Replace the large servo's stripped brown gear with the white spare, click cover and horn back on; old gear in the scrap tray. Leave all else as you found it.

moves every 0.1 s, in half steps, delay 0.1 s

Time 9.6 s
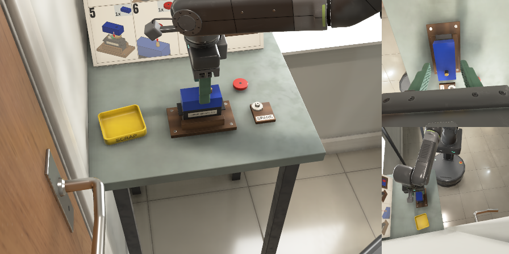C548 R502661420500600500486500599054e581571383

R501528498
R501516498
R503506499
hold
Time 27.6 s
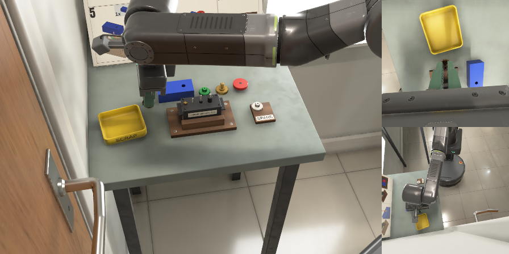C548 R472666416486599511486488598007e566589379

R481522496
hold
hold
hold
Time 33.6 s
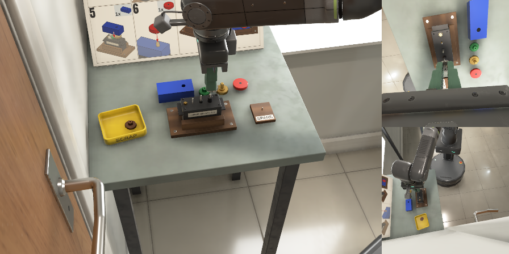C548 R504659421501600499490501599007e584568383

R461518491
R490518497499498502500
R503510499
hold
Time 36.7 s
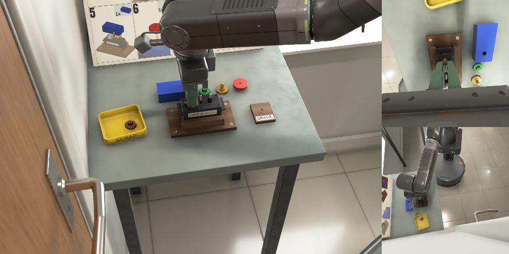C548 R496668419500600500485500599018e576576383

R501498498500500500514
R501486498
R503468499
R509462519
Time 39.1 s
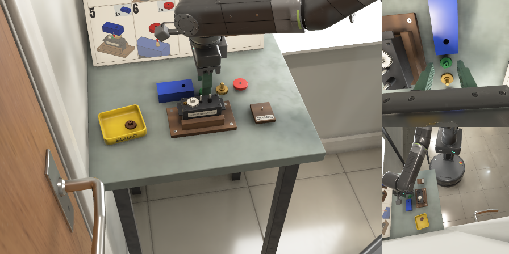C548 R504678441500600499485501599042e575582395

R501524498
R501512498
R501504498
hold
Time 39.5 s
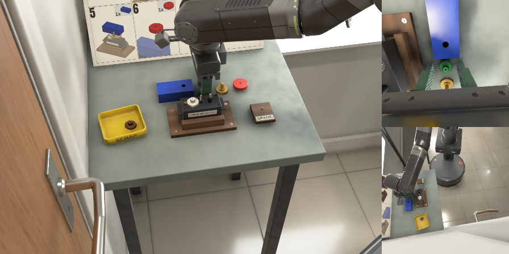C548 R504683441500600499485501599042e574583396

R503498499500500500469
hold
hold
hold
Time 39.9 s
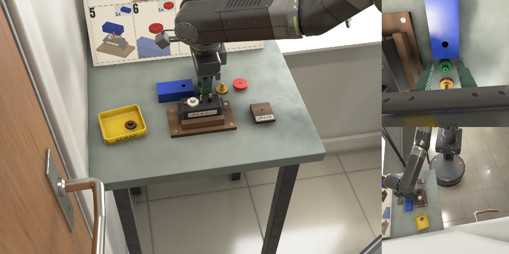C548 R504683441500600499485501599042e574584396

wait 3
R501498498
hold
hold
R501476498
R500450496
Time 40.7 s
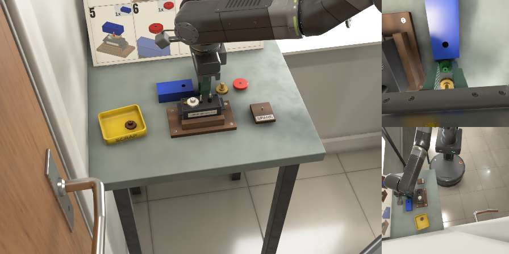C548 R504683441500600499485501599022e574584396

R500428481
R499420462
R495424441
R493438429
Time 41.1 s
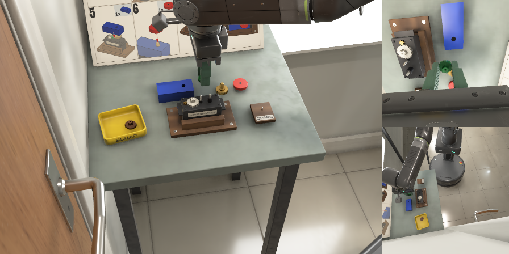C548 R503667435500600500485500599022e578577392

R494462424
R495486430
R498506457
R499514486500500500500
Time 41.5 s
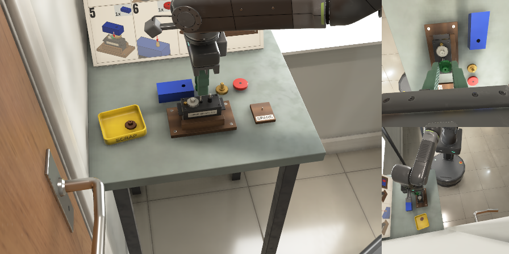C548 R501661420500600500485500599022e581571383

R501512498
hold
hold
hold
R502498501
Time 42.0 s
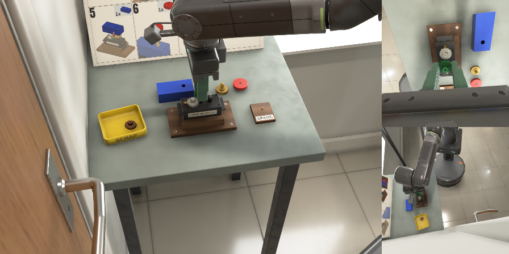C548 R501663419500600500485500599022e580571383

hold
R503498502
hold
hold
hold
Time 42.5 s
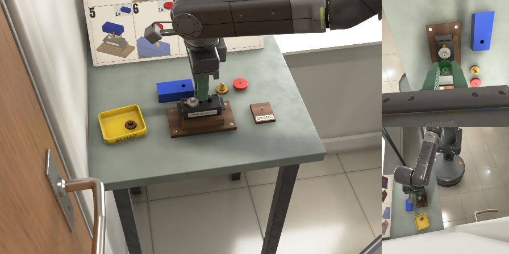C548 R502663420500600500485500599022e580571383

R501500498
R501504498
R501506498
R500508500
R502508501
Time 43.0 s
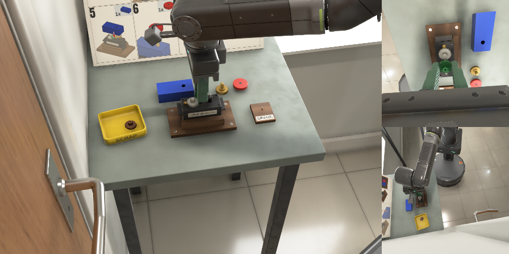C548 R501664420500600500485500599022e580572383

R503508499
R503506499
R503506499
R503508499
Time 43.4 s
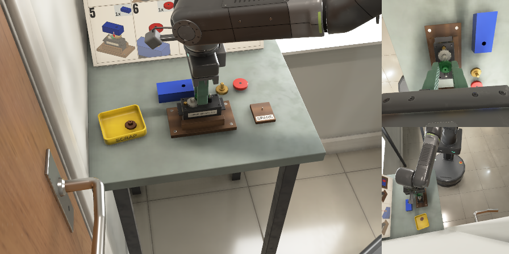C548 R501666420500600500485500599022e579572383

R503508499
R503506499
hold
hold
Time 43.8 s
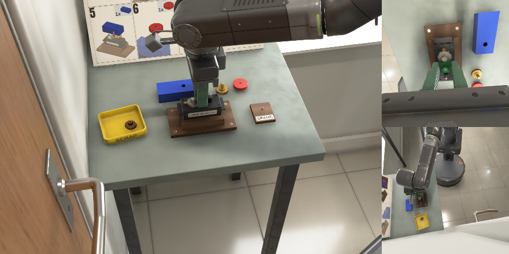C548 R501668420500600500485500599022e579573383

R503500499500500500520
hold
hold
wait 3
R501494498
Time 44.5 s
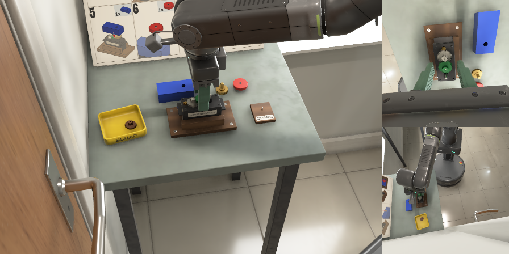C548 R501668420500600500485500599042e579573383

R501476498
R504460505
R520464533
R535480563
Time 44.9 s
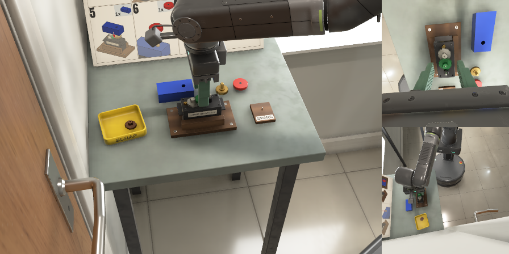C548 R502664420500600500485500599042e580572383

R542502574
R541522573
R535546563
R528560547
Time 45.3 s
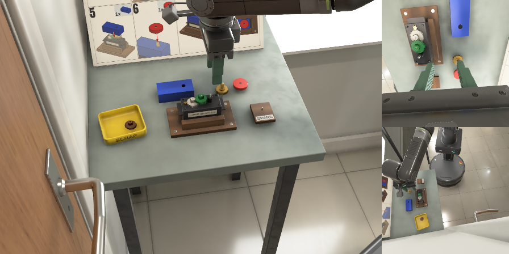C548 R510664435500600499485501599042e583571391

R517558526
R508546510
R503526502
hold
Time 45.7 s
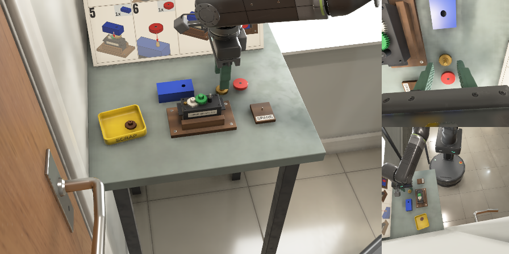C548 R514676442500600499485501599042e581575396

hold
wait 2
R502498497
R500498496
hold
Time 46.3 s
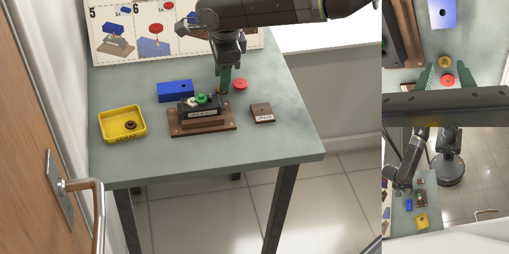C548 R514677442500600500485500599042e581575396

hold
hold
R503514499
R504530498
R501528498
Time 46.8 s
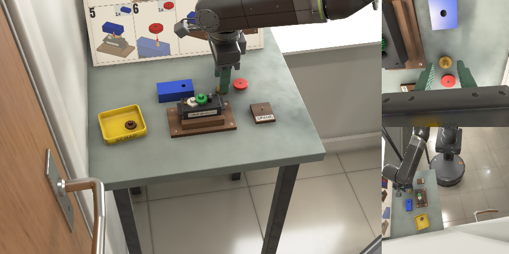C548 R514678442500600500485500599042e581575396

R501516498
R501508498
hold
hold
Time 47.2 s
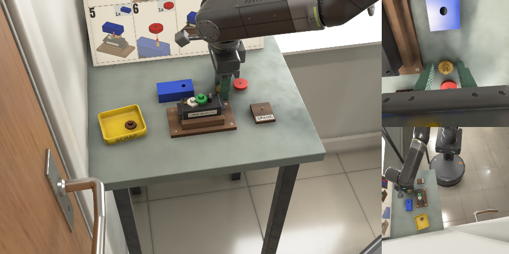C548 R514683442500600500485500599042e579577396

R503496499500500500472
hold
hold
hold
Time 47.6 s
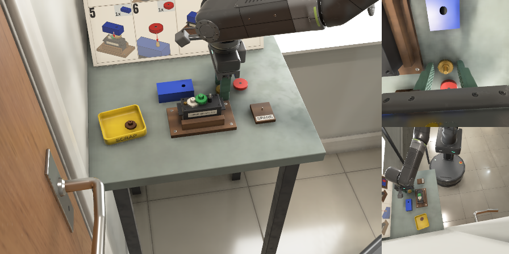C548 R514683442500600499485501599042e579577396

hold
hold
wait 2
R501474498
R500446496
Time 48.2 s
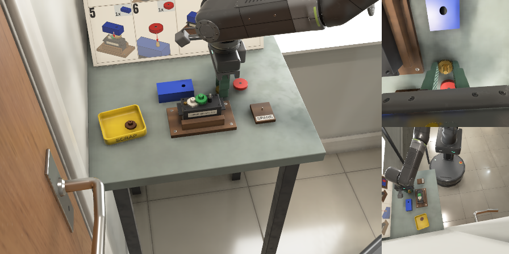C548 R514683442500600499485501599025e579577396

R496426479
R488418461
R481424442
R477440428
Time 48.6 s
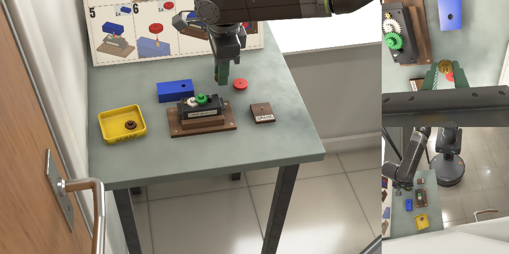C548 R512669438500600500485500599025e583571392

R474466422
R476486426
R487506455
R496516486
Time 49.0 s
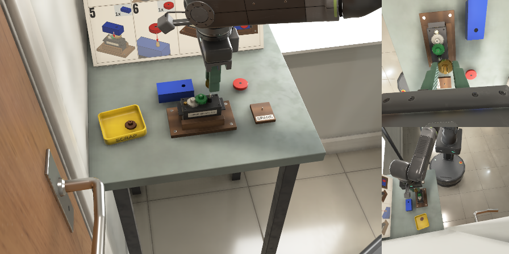C548 R507660422500600500485500599025e584568383

hold
R503502499
hold
hold
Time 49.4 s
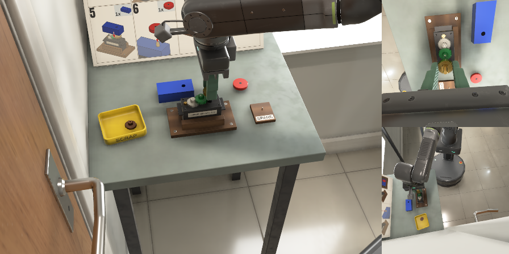C548 R506663420500600499485501599025e583568383

hold
R502502501
R502506501
R503508499
R503508499
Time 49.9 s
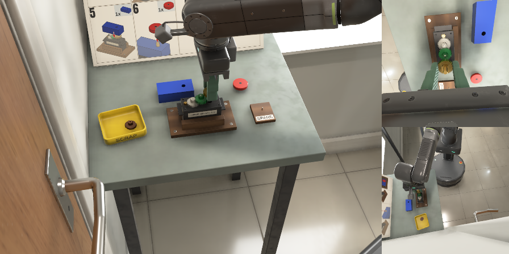C548 R506664420500600499485501599025e583569383

R503510499
R502510497
R502504497
hold
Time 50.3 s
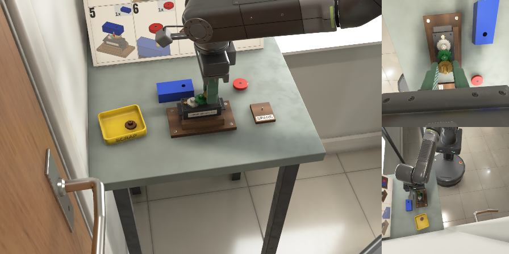C548 R506666421500600500485500599025e582569383

hold
R504500498500500500519
hold
hold
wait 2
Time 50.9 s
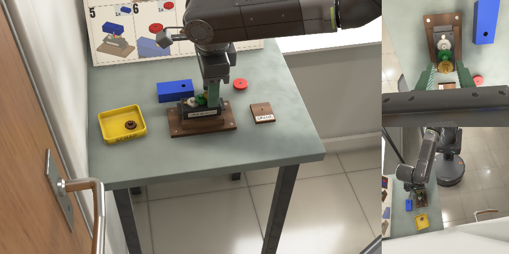C548 R506666420500600500485500599040e582569383

R500496500
R500484500
R503460499
R488450512500500500510
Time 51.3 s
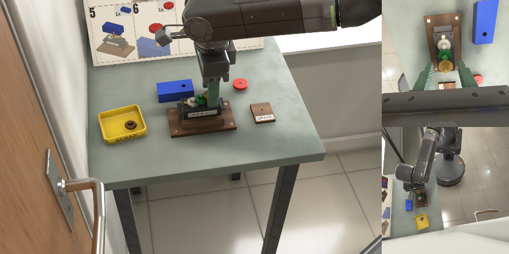C548 R506665420500600500485500599044e583569383

R462460538
R443486557
R436512565
R442538559
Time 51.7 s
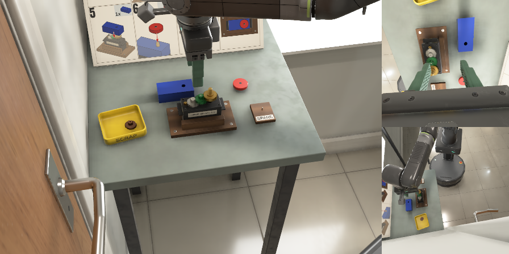C548 R499657428500600500485500599054e578575387

R453562549
R469570533
R485564514
R495542504
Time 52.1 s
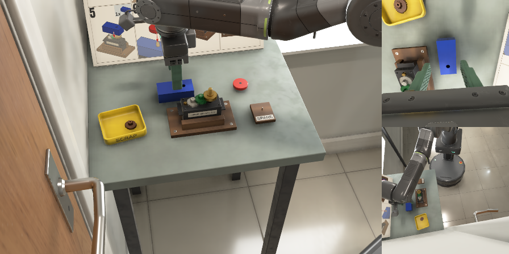C548 R488669439501600499485501599054e567593394

R500518500
hold
hold
R503514499
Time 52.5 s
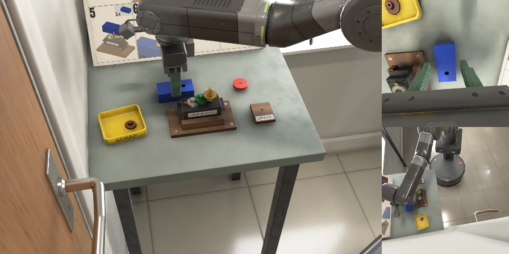C548 R487675439500600500485500599054e566596395

R503530499
R503528499
R503514499
R503504499
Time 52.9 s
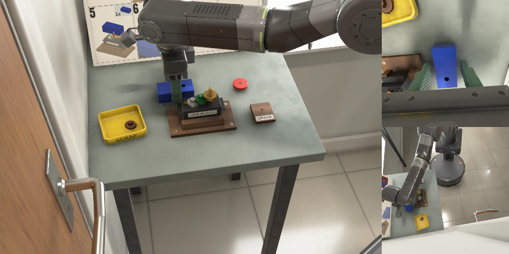C548 R487681439500600500485500599054e565597395

hold
R501498498500500500472
hold
hold
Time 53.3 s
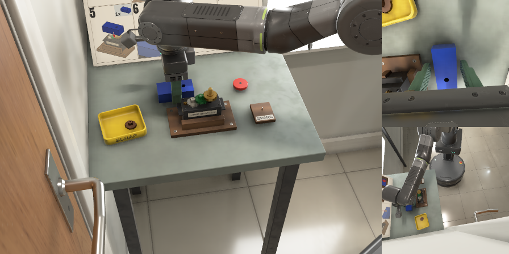C548 R487681439500600500485500599052e565597395

hold
hold
hold
R503474499
R504448498
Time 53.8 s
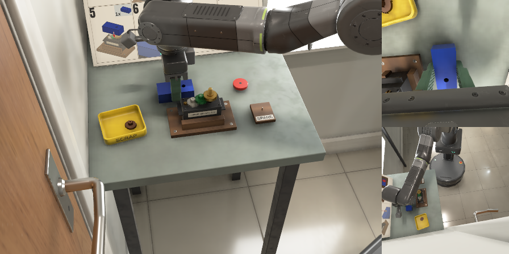C548 R487681439500600499485501599037e565597395

R508424491
R514414480
R525412466
R533424452
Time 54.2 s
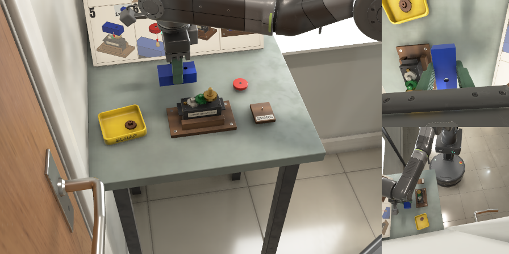C548 R489664437500600500485500599037e569590393

R544444438
R550468432
R542502441
R529530459
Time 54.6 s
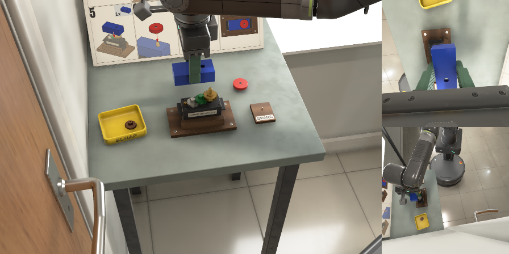C548 R497654425500600500485500599037e579574385

R514536480
R506524494
R503512499
hold
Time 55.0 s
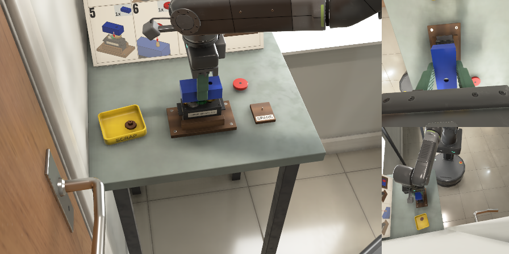C548 R501661419500600500485500599037e580571383

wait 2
R502500501
R502504501
R503508499
R503510499
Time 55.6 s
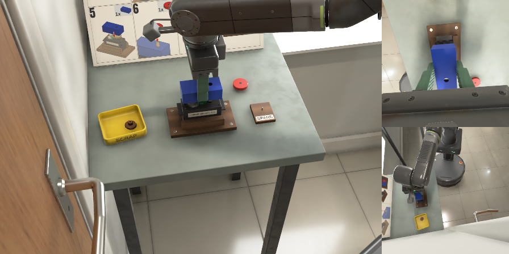C548 R501662420500600500485500599037e580571383

R501508498
R501508498
R501508498
R503510499
